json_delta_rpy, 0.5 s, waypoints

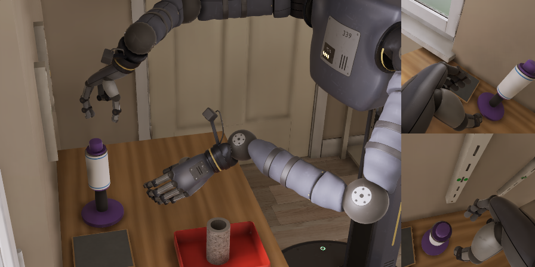R 680 -166 280, 11 20 -97, 58 -81 -10, 59, tips 15 10 124, 24 83 125, 6 84 125, -10 40 66, -22 39 59. L 598 -22 155, 45 -70 -56, -84 -54 0, 60, tips 15 -9 124, 21 -84 125, 4 -85 125, -12 -85 122, -27 -87 109. Base. Camera 1058 1142 1067, -37 -76 -53, -90 44 0

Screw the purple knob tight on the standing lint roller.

{"right": {"position": {"x": -46.3, "y": -32.6, "z": 17.0}, "rotation": {"roll": 11.0, "pitch": -15.1, "yaw": 31.0}, "thumb": {"thumb_x": 0.2, "thumb_y": 0.1, "thumb_z": 0.0}, "index": {"index_x": -0.2, "index_y": 0.3, "index_z": 0.0}, "middle": {"middle_x": 0.2, "middle_y": -0.1, "middle_z": 0.1}, "ring": {"ring_x": -0.1, "ring_y": 0.6, "ring_z": -0.8}, "little": {"little_x": 0.4, "little_y": 0.1, "little_z": -0.1}}, "left": {"position": {"x": -0.2, "y": -0.3, "z": -0.4}, "thumb": {"thumb_x": 0.2, "thumb_y": 0.7, "thumb_z": 0.0}, "index": {"index_x": 0.0, "index_y": 0.6, "index_z": -0.3}, "middle": {"middle_x": 0.0, "middle_y": 0.7, "middle_z": 0.5}, "ring": {"ring_x": 0.0, "ring_y": 0.3, "ring_z": 0.0}, "little": {"little_x": -0.1, "little_y": -0.2, "little_z": 0.0}}}
